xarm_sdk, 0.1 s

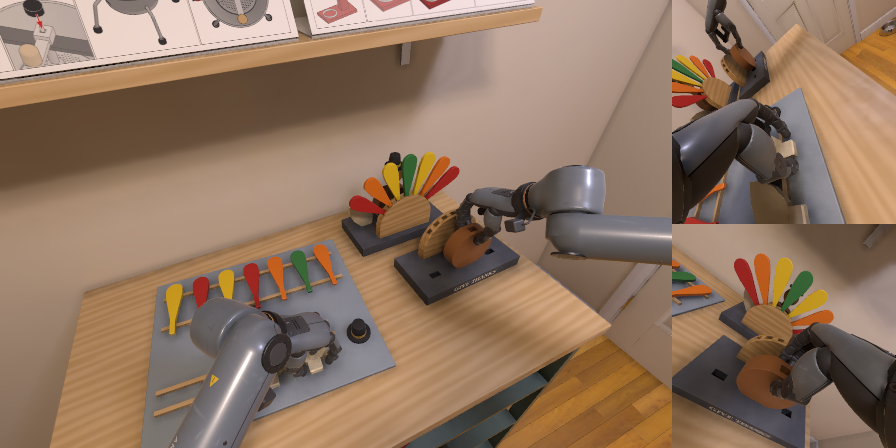R 592 -308 127, 17 5 -98, 98 8 17, 25, tips 18 24 124, 25 66 124, 6 66 124, -14 43 56. L 486 79 33, 4 0 -100, -24 97 -1, 20, tips 17 -21 123, 26 -72 125, 6 -44 75, -13 -40 67. Camera 195 109 592, 73 -22 -64, -33 -94 -5
right.set_servo_cartesian([592.3, -308.3, 127.4, 170.0, -1.9, 94.9])
right.set_gripper_position(223)
right.move_thumb(17.6, 24.2, 123.6)
right.move_index(25.2, 65.7, 124.4)
right.move_middle(5.6, 65.9, 124.1)
right.move_ring(-13.6, 43.1, 56.2)
left.set_servo_cartesian([485.9, 78.9, 32.8, -179.4, 2.4, -166.2])
left.set_gripper_position(177)
left.move_thumb(17.1, -21.2, 123.0)
left.move_index(25.8, -71.6, 124.7)
left.move_middle(5.6, -43.8, 74.7)
left.move_ring(-13.1, -40.4, 66.6)

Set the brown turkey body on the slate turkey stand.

right.set_servo_cartesian([592.3, -308.4, 123.2, 170.0, -1.9, 94.9])
right.set_gripper_position(89)
right.move_thumb(19.3, 43.5, 118.5)
right.move_index(24.3, 57.0, 122.3)
right.move_middle(5.6, 57.4, 121.3)
right.move_ring(-13.5, 43.2, 56.2)
left.set_servo_cartesian([485.0, 79.0, 28.9, -179.4, 2.4, -166.2])
left.set_gripper_position(180)
left.move_thumb(17.0, -21.0, 123.2)
left.move_index(26.0, -71.9, 124.8)
left.move_middle(5.6, -43.8, 74.5)
left.move_ring(-13.2, -39.7, 67.1)
